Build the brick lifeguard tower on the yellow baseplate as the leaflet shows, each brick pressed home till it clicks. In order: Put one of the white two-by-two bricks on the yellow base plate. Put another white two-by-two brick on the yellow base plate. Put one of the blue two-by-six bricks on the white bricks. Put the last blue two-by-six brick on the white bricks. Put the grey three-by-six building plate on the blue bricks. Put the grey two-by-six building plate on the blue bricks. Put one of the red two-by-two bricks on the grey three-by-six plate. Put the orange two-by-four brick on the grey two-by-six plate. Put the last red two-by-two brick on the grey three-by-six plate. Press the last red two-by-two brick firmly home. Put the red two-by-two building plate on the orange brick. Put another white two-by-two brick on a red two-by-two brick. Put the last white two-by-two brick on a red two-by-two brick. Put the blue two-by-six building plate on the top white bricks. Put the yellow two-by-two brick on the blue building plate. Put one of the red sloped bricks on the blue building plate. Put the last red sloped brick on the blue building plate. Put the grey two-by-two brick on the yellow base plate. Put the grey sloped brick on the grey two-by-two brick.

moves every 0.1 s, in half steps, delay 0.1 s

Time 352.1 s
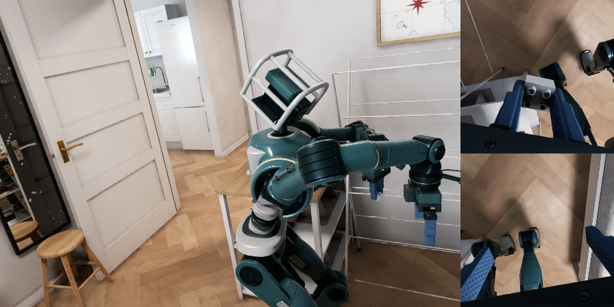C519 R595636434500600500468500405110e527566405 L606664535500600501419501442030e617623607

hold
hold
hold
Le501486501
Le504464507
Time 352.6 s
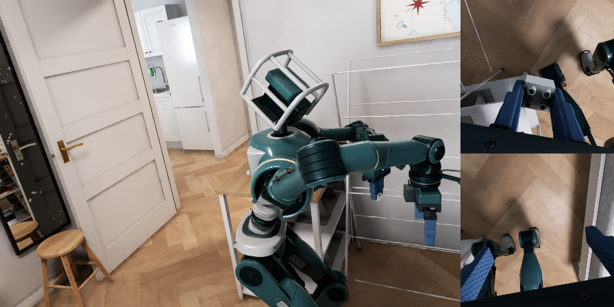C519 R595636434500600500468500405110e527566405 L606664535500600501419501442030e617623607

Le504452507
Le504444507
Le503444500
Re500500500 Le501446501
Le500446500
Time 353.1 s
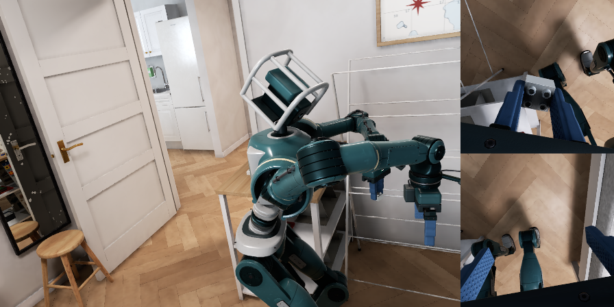C519 R595636434500600500468500405110e527566405 L606664534500600501419501442030e618611608

Le499448499
Le497448497
hold
hold
hold
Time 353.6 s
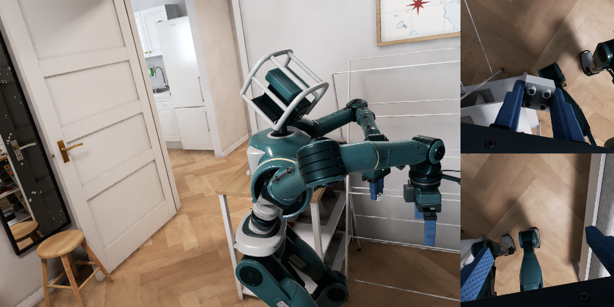C519 R594637434500600500468500405110e527566405 L606664534500600500419500442030e617598608

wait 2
B497500500
B492501499
B486502499
B480504499
B475504498
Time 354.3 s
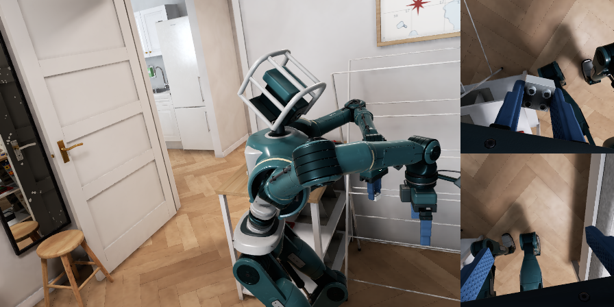C519 R592637435500600500468500405110e524566407 L604664536500600501419500442030e615599609

B470505497
B465506497
B461507497
B456507497
B452508496
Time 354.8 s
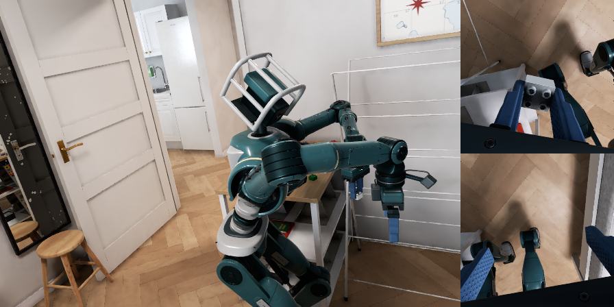C519 R575637443499600500467500406110e507566415 L588664543500600500418500443030e600599616

B448509496
B444509496
B440510495
B437510495
B435511495
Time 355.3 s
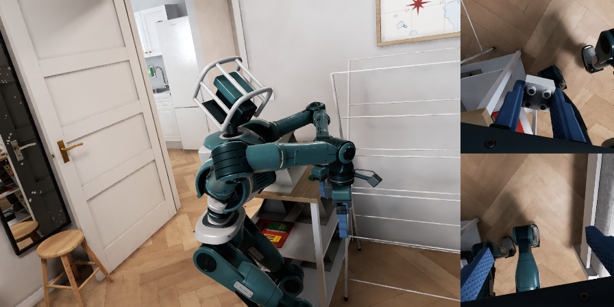C519 R547637456500600500466500406110e479566429 L562664556500600501417500444030e575599629

B433511495
B431512494
B430512494
B428512494
B428512494
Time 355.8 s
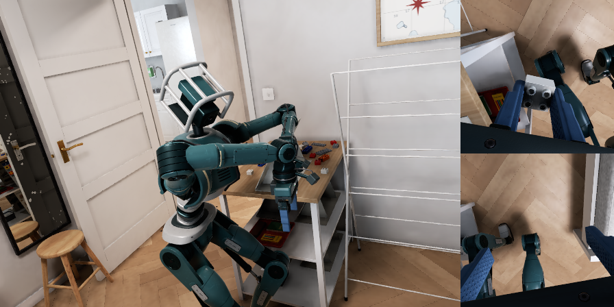C519 R512637473500600500464500407110e443566447 L529664573500600500416500446030e544599645

B428512494
B428512495
B429512495
B430512494
B431512494
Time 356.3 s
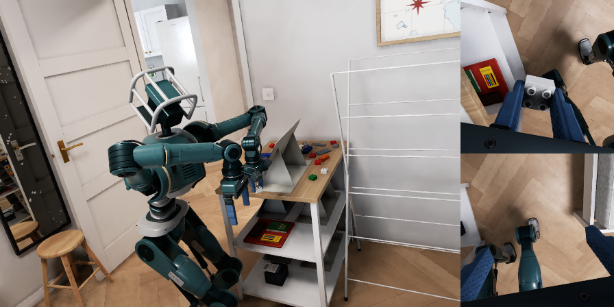C519 R475636492500600500462500408110e406566468 L494664591500600500415501448030e510599663

B433511495
B436510495
B438510495
B442510495
B445509496
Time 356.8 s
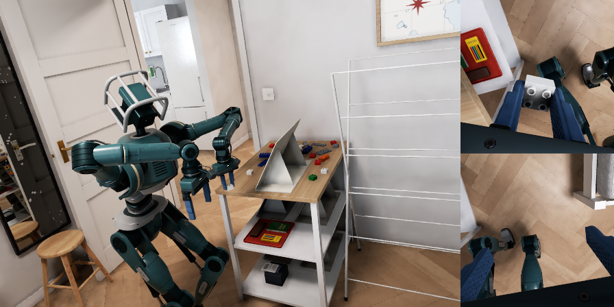C519 R442636510500600500460500408110e372566487 L463664609500600500414501449030e480599681

B449509496
B452508496
B457507497
B461506497
B466506497
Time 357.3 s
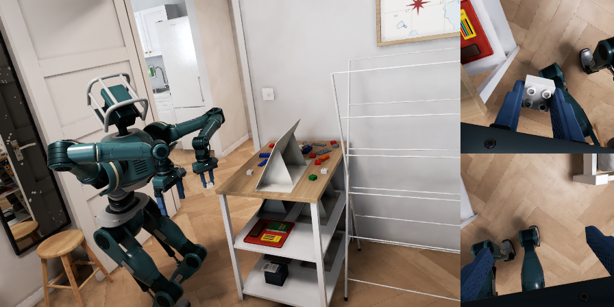C519 R417636524500600500458500409110e346566503 L439664623500600500413500451030e458599694

B471505498
B477504498
B481503498
B486502499
B492501500
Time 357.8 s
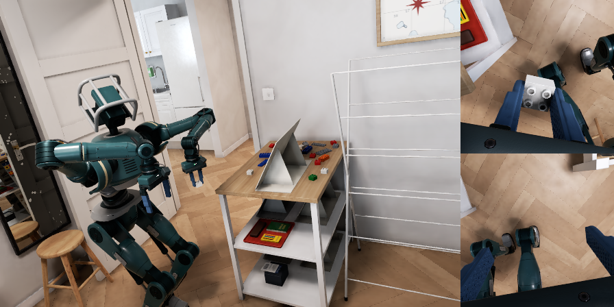C519 R403636532500600500458500409110e333566511 L427664630500600500413500452030e446599702

hold
B500502500
B501504499
B501507499
B500510499
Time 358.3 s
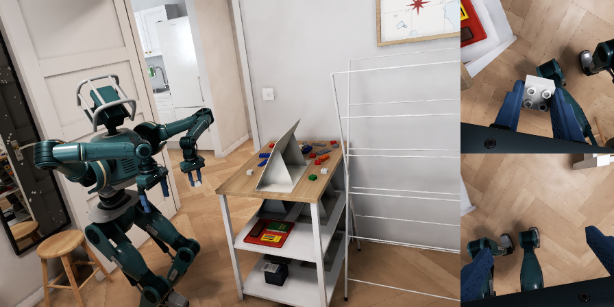C519 R402637534500600500457500409110e331566513 L425664632500600500412500452030e445599704

B500513499
B501516499
B501518499
B501521498
B501523498
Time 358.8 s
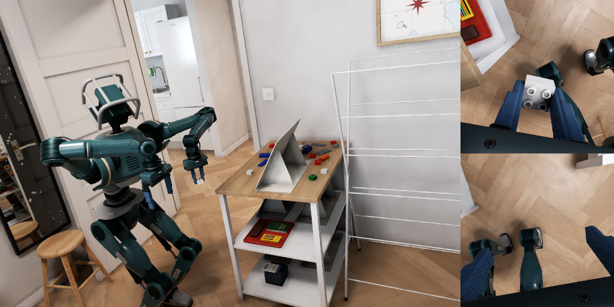C519 R405637540500600500457500410110e334566520 L429664638500600500412500452030e449599710

B501525498
B502527498
B502529497
B502530497
B502532497
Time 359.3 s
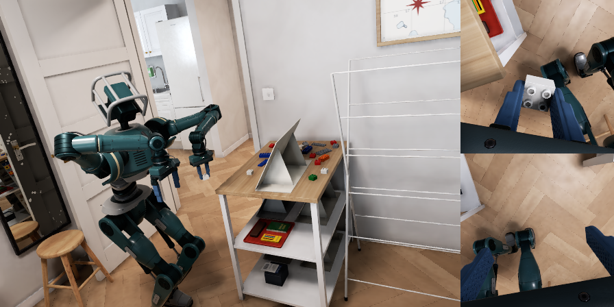C519 R411637552500600500456500410110e340566532 L436664650500600500412500453030e456599721

B502534497
B502535497
B502537497
B502537497
B502538497
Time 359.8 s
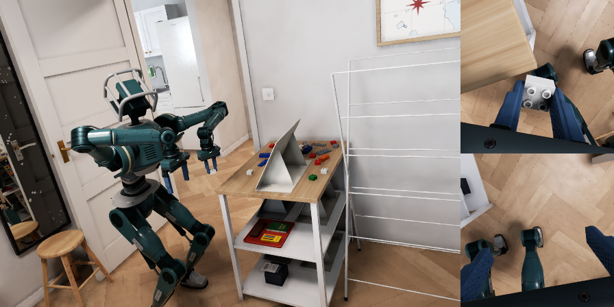C519 R419636568500600500455500411110e348566549 L445664666500600500411500454030e466599737

B503539497
B503540496
B502539496
B502539497
B502539497
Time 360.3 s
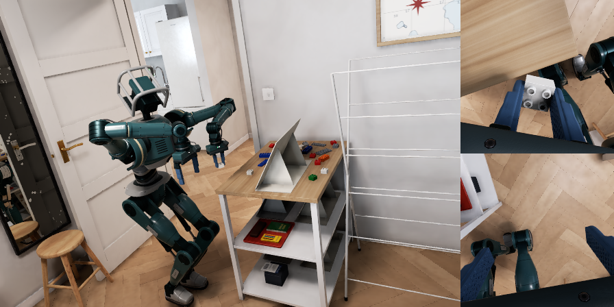C519 R428637586500600500454500411110e357566568 L456664683500600500411500455030e477599754

B503539497
B503538496
B502537496
B502536497
B502535498
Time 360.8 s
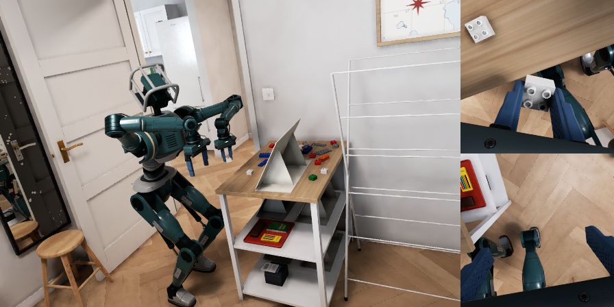C519 R438637603500600500453500412110e366566586 L466664700500600500410500456030e489599771

B502534497
B502533497
B502531497
B502529498
B501526498
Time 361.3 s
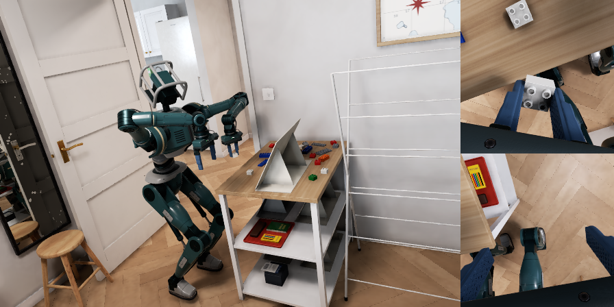C519 R446636619500600500452500412110e374566602 L476664715500600500410500457030e499599785

B501525498
B501523498
B502520498
B501518498
B501515498
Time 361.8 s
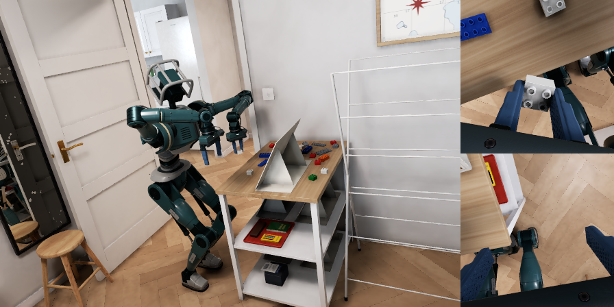C519 R452636629500600500451500413110e380566613 L483664726500600500409500458030e507599796

B501512499
B501510500
B500507500
B500504499
hold
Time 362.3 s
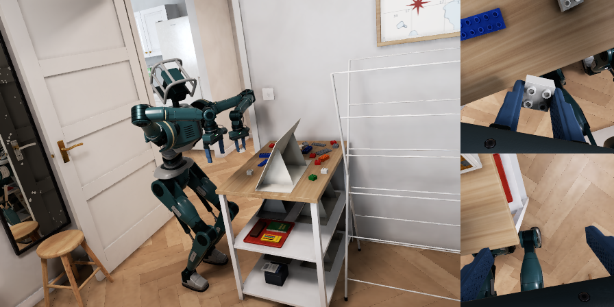C519 R456636635500600500451500413110e383566619 L486664731500600500409500458030e510599801

hold
hold
hold
L525490515500496500500
L554484532500492500500
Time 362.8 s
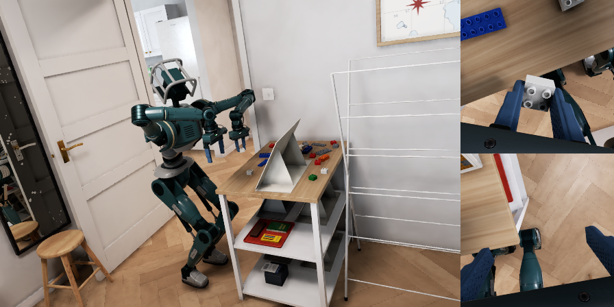C519 R455636635500600500451500413110e383566619 L487664731500600501409500458030e511599801

L576488544500486500500
L590498550500480500500
L595504553501478499500
L595508553501476499500
L597512552500472500500e482506536
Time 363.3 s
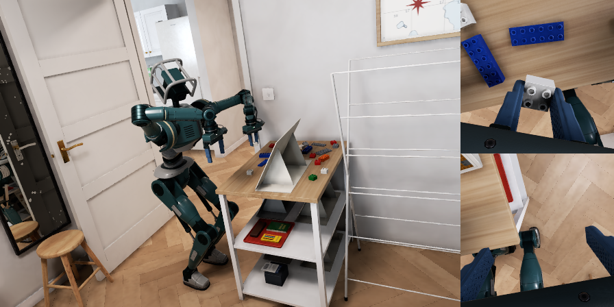C519 R455636635500600500451500413110e383566619 L510662744500600500417500444030e505601817

L598514554500470500500e485502528
L594516555501470499500
L590520556501470499500
L588524555500470497500
L587526553500470497500
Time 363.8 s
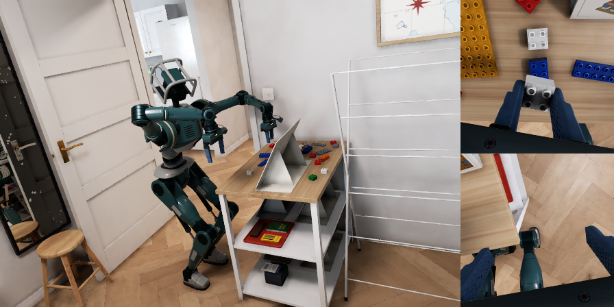C519 R455636635500600500451500413110e383566619 L536667759499600500437500423030e502603824

L587532553500472500500
L584536550500476500500
L573542544500480497500
L559546535500484497500e511512479
L540546523501490499500e511510479
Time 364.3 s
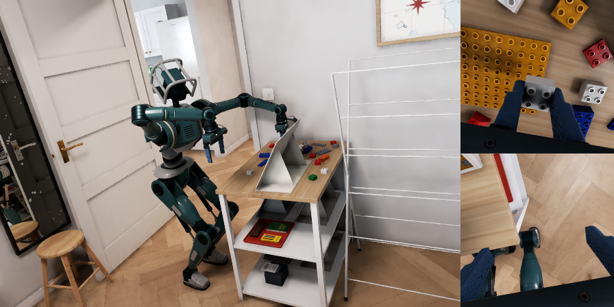C519 R455636635500600500451500413110e383566619 L558677772499600500456500410030e503607822

L521540511501494499500
L507524505
L503506500
hold
hold
L499500499
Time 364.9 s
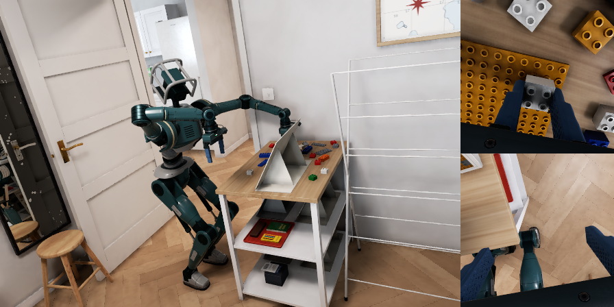C519 R455636635500600500451500413110e383566619 L562684774500600500460500408030e505610819

L499500496
L499508496
L499514499
L500514500
L500508500
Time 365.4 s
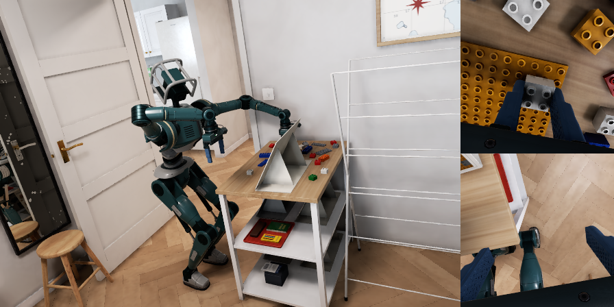C519 R455636635500600500451500413110e383566619 L562686774500600500460500408030e505610818

L500506500
L500506500
L500506500
L500508500
L500514500
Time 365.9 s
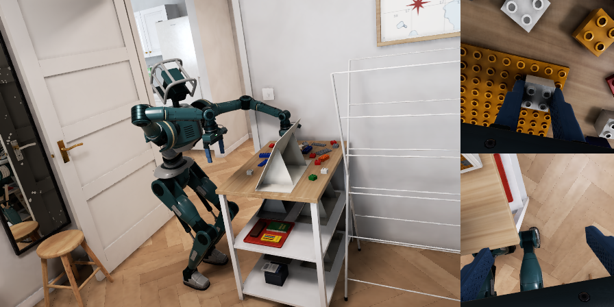C519 R455636635500600500451500413110e383566619 L562687774500600500460500408030e505611818

L500520500
L500526500
L500530500
hold
hold
L500520500
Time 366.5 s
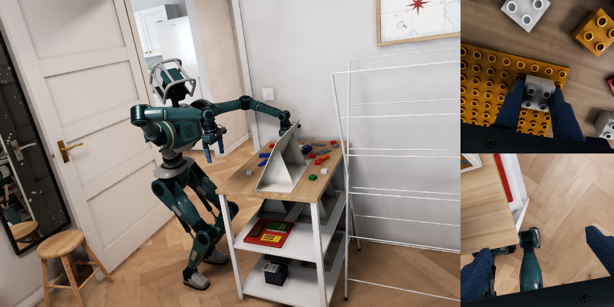C519 R455636635500600500451500413110e383566619 L562687774501600500460501408030e505611818

L500512500
L500510500
hold
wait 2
L500504500
L500500500
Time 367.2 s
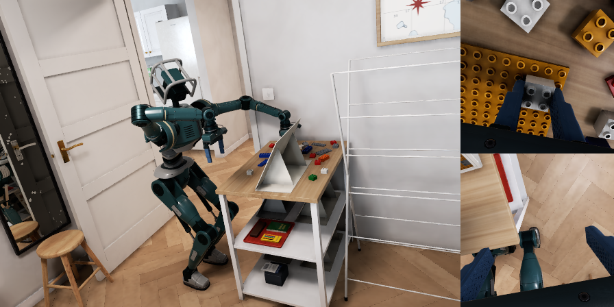C519 R455636635500600500451500413110e383566619 L562687774500600500460500408030e505611818

L500498500
L501498501
L501500501
L500504500
L503504500
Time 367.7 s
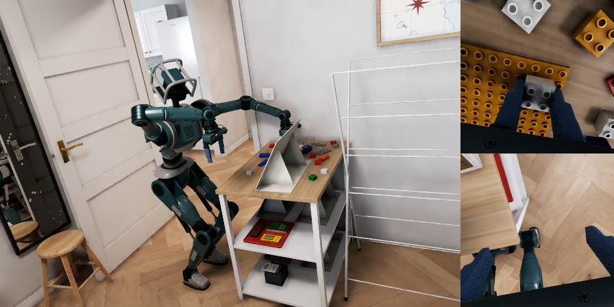C519 R455636635500600500451500413110e383566619 L562687774500600500460500408030e505611818

hold
L499500501
hold
L497502500
L499502499
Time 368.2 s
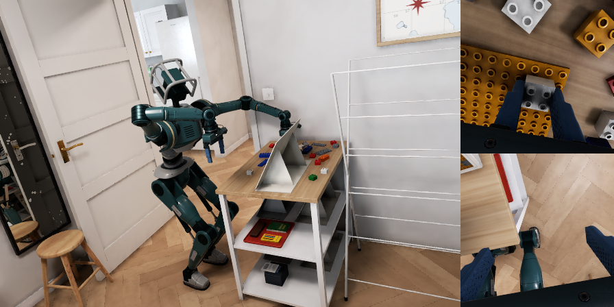C519 R455636635500600500451500413110e383566619 L562687774500600500460500408030e505611818

L500502497
L503502497
L501504499
L500506503
L500512503
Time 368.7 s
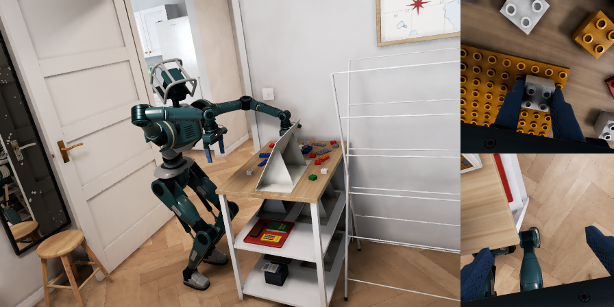C519 R455636635500600500451500413110e383566619 L562687774500600500460500408030e506611818

L499520501
L499524501
L499524501
hold
L500522503
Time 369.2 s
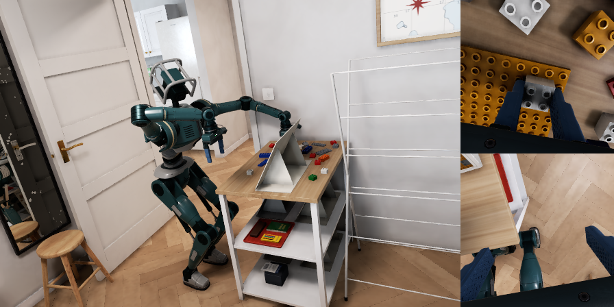C519 R455636635500600500451500413110e383566619 L562688774500600500460500408030e506612817

L500514503
L500504503
hold
L499502501
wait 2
L500502503501500501510
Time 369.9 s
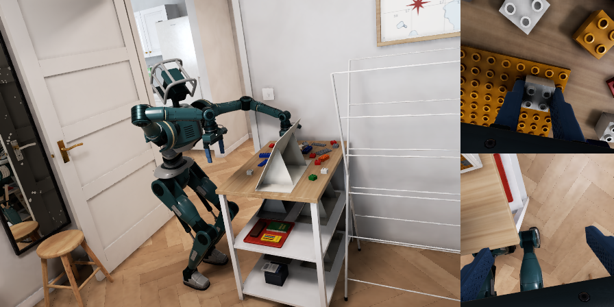C519 R455636635500600500451500413110e383566619 L562688774500600500460500408030e505612818

L500502503501500501509e503492494
L500502500
hold
L500496500
L501476499500498500500
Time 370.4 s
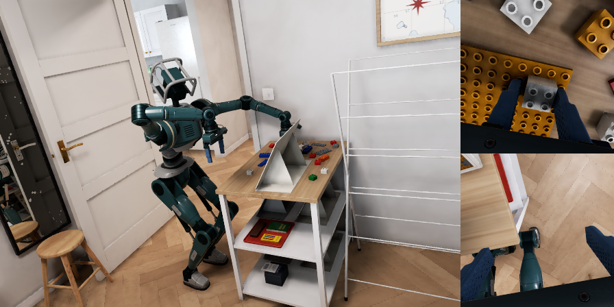C519 R455636635500600500451500413110e384566619 L562688774500600501460500408039e506611817

L504456499499492499504
L517458498499476499500
L533474500500458500500
L541488497501444501500
L541494497500436500500
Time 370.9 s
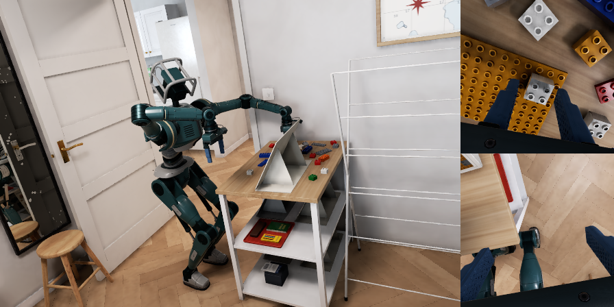C519 R455636635500600500451500413110e384566619 L566680774500600500477500403043e506609816

L541498497500434500500
L540500499500434500500
L540504496500434500500e513502450
L541508497500436497500e514508447
L538512497500448497500e514520444
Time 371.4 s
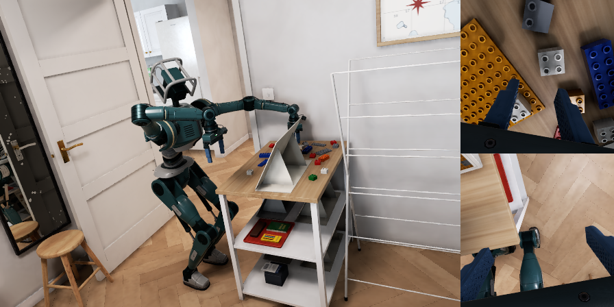C519 R455636635500600500451500413110e384566619 L577680773499600499539500408043e511611804

L528518498500460500500e511526444
L517512498500478500500e503516465
Le500504489
L501500501
hold
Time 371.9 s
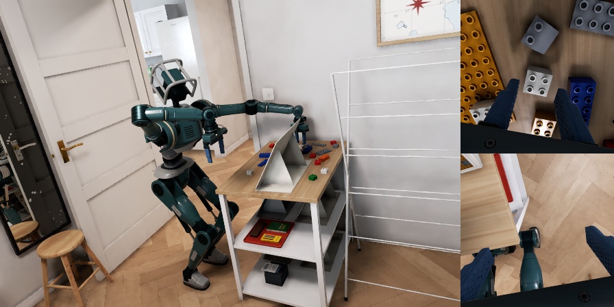C519 R455636635500600500451500413110e383567619 L584682772499600499565499424043e512615792

L500504500
L501514501
L503526500501500499500
L501530499
L501526501
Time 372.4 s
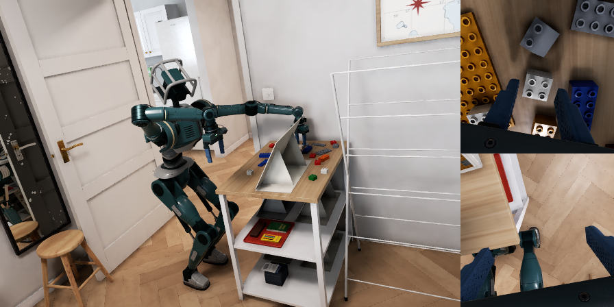C519 R455636635500600500451500413110e383567619 L584685772500600499565499424043e512617791

L501516501
L500510500500500500460
L500504500500500500460
L500500500500500500461
hold
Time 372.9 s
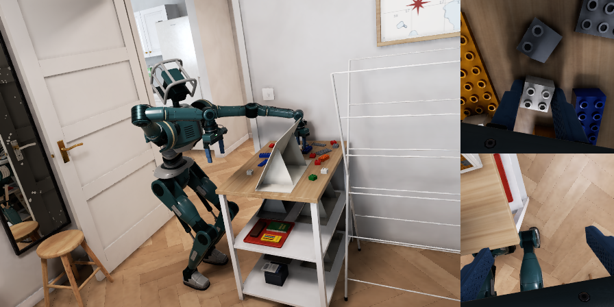C519 R455636635500600500451500413110e383567619 L584690773500600499565499424031e512619789

L499496501500498500500
L494480508500494500500
L484464518500486500500
L467466535500470500500
L453480549500458500500e473460604
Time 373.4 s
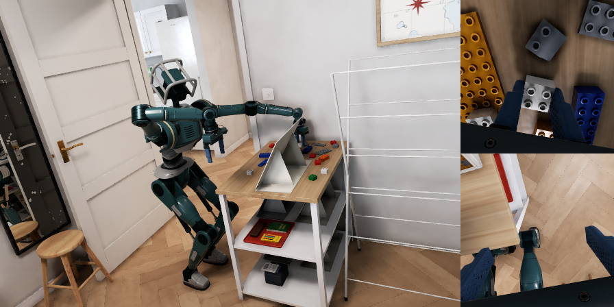C519 R455637635500600500451500413110e383567619 L582685774500600499569499427030e512616796

L447492552499456501500
L451502545499460501500
L463514537500470503500
L476518525501482501500
L488512511500492500500
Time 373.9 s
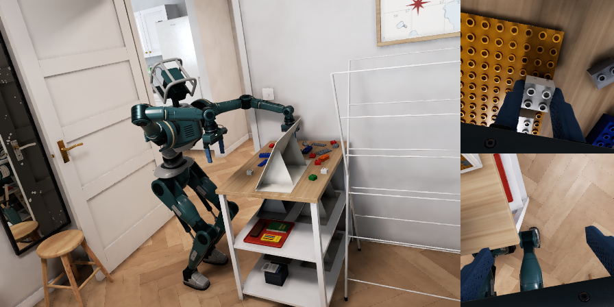C519 R455637635500600500451500413110e383566619 L570684787500600499590500456030e505610819

hold
L500500500
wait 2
L500504500
L499508499
L499508499
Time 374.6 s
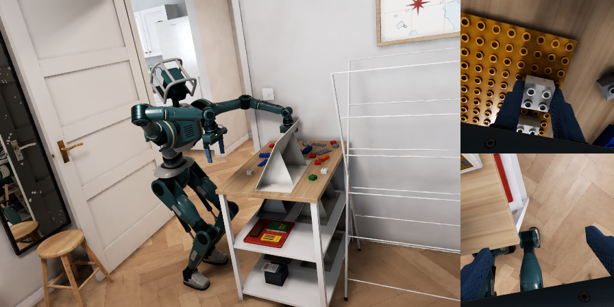C519 R455636635500600500451500413110e383566619 L569686788500600499592500460030e504610821

L500506500
L500506500
L500508500
L500512500
L500520500
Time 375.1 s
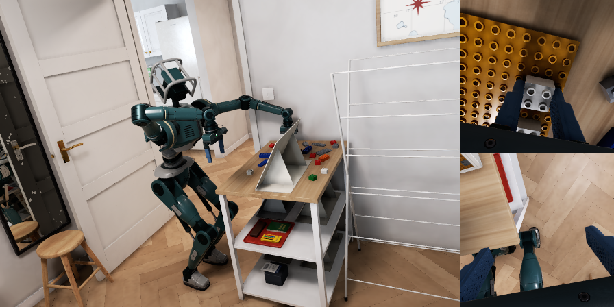C519 R455636635500600500451500413110e383566619 L569687788500600499592499460030e504611820

L500524500
L500524500
hold
L500522500
L500512500
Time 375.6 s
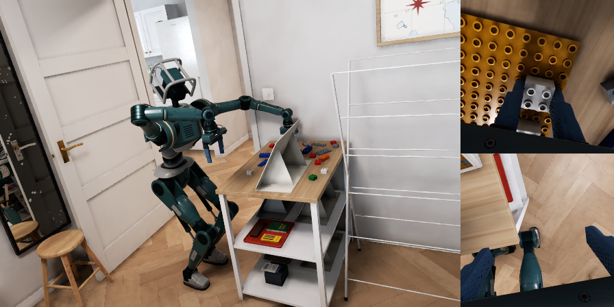C519 R455636635500600500451500413110e384566619 L569688788500600499592499460030e504612820

L500504500
L500502500
hold
hold
L500502500500500500510
L500502500500500500509
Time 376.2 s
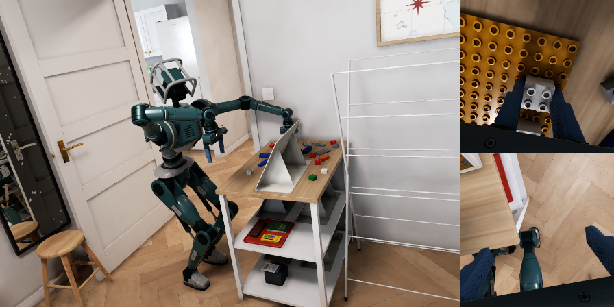C519 R455636635500600500451500413110e383566619 L569688788500600499592499460030e504611820

hold
hold
L500494500
L499472499
L493446493500500500513
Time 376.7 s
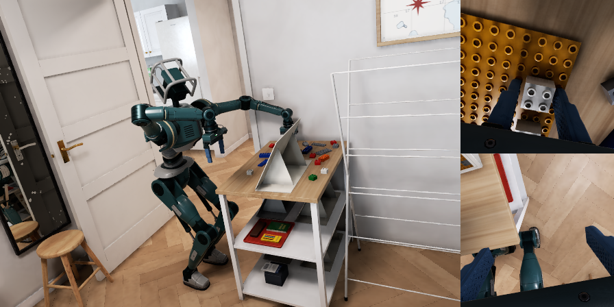C519 R455636635500600500451500413110e383566619 L569688788500600499592499460039e504611820

L473438473500502500500
L450442451500504500500e485470522
L436456439501506501500
L429466432500508503500
L426474429499508501500
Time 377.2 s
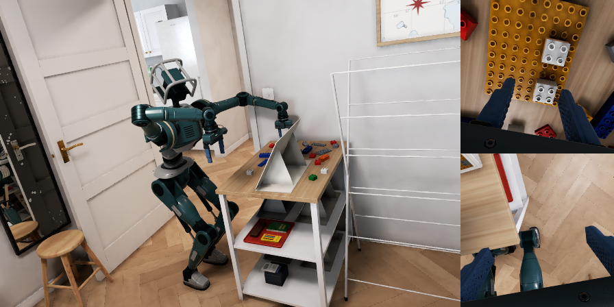C519 R455637635500600500451500413110e383567619 L559674779500600499590499457052e501605826

L425476428500508500500
L425480428501508501500
L427484426499510501500e509484483
L427486426499510501500
L425486428499510501500
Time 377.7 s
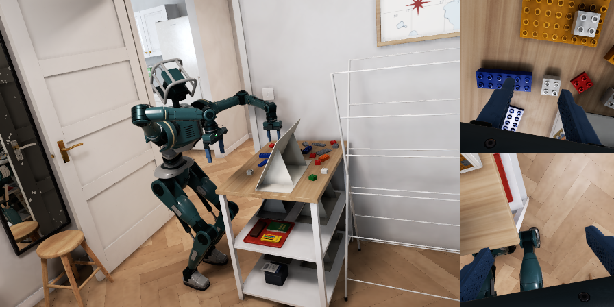C519 R455636635500600500451500413110e383566619 L538667759500600499586499450052e502602825

L425488428499510501500
L425488428501510501500
L425490428501510501500e523486446
L424490426499510501500e522484441
L425492428499510501500e521486434
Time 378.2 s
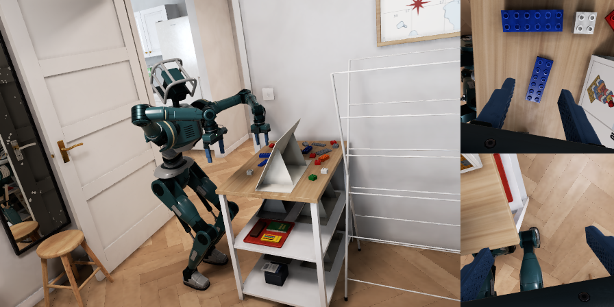C519 R455636635500600500451500413110e383566619 L517664740500600500581500442052e507599813

L425494428500510500500e520486427
L425494428500510500500e516486420
L424494426499510501500
L424496426499508501500
L426498429499508501500
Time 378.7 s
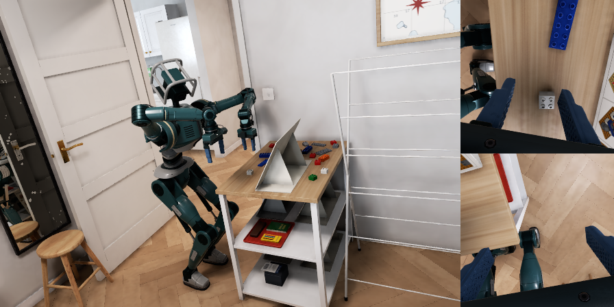C519 R455637635500600500451500413110e383566619 L496662720500600500575500434052e511595792

L428500428500508500500
L429504429500506500500e490494403
L437508438499504501500
L451512453499504501500
L473510473
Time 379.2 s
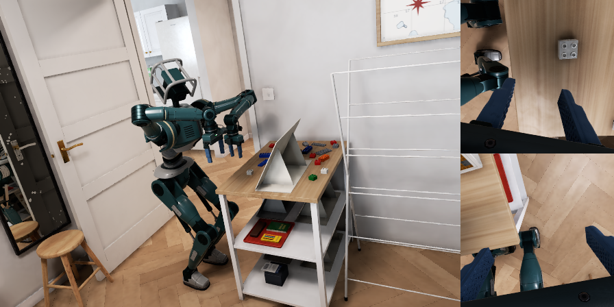C519 R455636635500600500451500413110e383566619 L477663701500600500571500430052e510594767

hold
hold
hold
hold
B500499500
